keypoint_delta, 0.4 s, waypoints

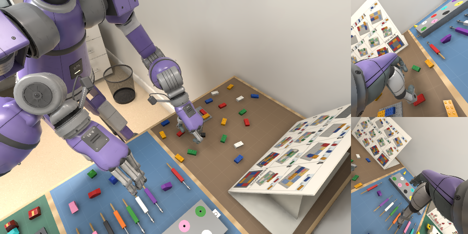R -139 430 231, 0 100 0, 85 0 -52, 96, tips 15 -12 123, 21 106 124, 4 106 125, -13 107 122. L 27 623 456, 0 100 0, -68 0 74, 28, tips 16 -17 107, 16 -77 108, 6 -43 74, -10 -40 66. Base. Camera 655, -3 75 67, 100 4 0

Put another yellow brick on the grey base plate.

R500500500500500500500501500 L468518435495501501505501499t500500500i500500500m500500500r500500499 B500500500
